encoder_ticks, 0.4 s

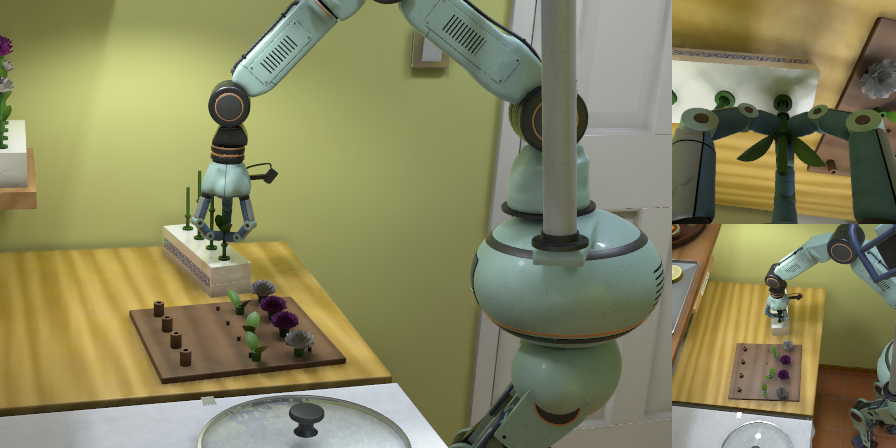R joints -22 40 92 -4 41 -88, 497 207 94, 1 1 -100, -38 93 1, 7, tips 0 -13 130, 9 7 130, -9 6 129. Torso joints 286. Base. Camera -255 1771 661, 31 -90 -29, -94 -34 6
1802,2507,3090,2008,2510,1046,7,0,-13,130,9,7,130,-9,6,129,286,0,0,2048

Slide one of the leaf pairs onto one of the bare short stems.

1801,2531,3084,2004,2500,1050,0,0,-3,124,-3,-1,122,-1,0,127,285,0,0,2048
